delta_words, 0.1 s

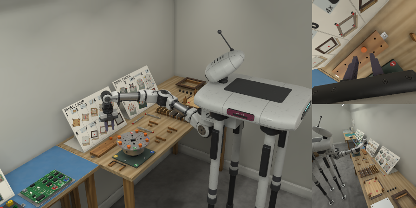R -318 1101 1868, 1 100 0, 90 -1 43, 30. Base. Camera 2063, -1 45 89, 100 2 0

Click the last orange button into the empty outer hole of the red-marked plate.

R down 16 tipaway 0 B500500500
